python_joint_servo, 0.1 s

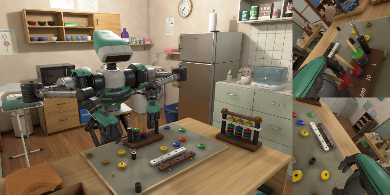R joints 110 71 -95 106 91 -56 5, 548 -259 147, 0 0 -100, 86 50 1, 46, tips 15 16 124, 23 77 125, 7 77 126, -10 41 66, -21 39 59. L joints 106 48 -98 128 62 -62 57, 438 30 98, -1 0 -100, -84 54 1, 34, tips 15 -21 125, 24 -69 126, 6 -70 125, -10 -43 56, -22 -42 50. Torso joints 207. Base. Camera 1298 -607 557, -78 56 -27, 59 81 -2
right.servo_j([1.916, 1.245, -1.657, 1.852, 1.591, -0.982, 0.096])
right.gripper.move(0.046)
right.move_thumb(0.015, 0.016, 0.124)
right.move_index(0.023, 0.077, 0.125)
right.move_middle(0.007, 0.077, 0.126)
right.move_ring(-0.010, 0.041, 0.066)
right.move_little(-0.021, 0.039, 0.059)
left.servo_j([1.856, 0.831, -1.711, 2.241, 1.075, -1.074, 0.991])
left.gripper.move(0.034)
left.move_thumb(0.015, -0.021, 0.125)
left.move_index(0.024, -0.069, 0.126)
left.move_middle(0.006, -0.070, 0.125)
left.move_ring(-0.010, -0.043, 0.056)
left.move_little(-0.022, -0.042, 0.050)
torso.move(0.207)
base.move(0.000, 0.000, 0.000)

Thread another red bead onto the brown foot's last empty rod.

right.move_thumb(0.014, 0.016, 0.124)
right.move_little(-0.022, 0.039, 0.060)
left.servo_j([1.856, 0.831, -1.710, 2.242, 1.075, -1.075, 0.992])
left.gripper.move(0.037)
left.move_thumb(0.015, -0.019, 0.125)
left.move_index(0.024, -0.072, 0.126)
left.move_middle(0.006, -0.072, 0.125)
left.move_ring(-0.010, -0.042, 0.056)
left.move_little(-0.021, -0.042, 0.050)
